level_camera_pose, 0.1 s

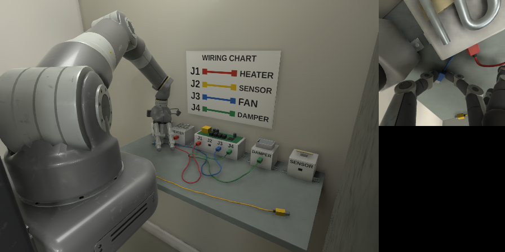R -162 442 991, -14 99 -5, 37 1 -93, 15, tips 0 -20 177, 30 124 157, 0 17 179, -30 121 160. Base. Camera 467, -1 35 94, 100 2 0
R460610498486599495537501407015t500500500i500500500m500500500r500500500 B500500500

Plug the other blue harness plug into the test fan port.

R460611497487599495537500407000t500520490i500493506m500470484r500498501
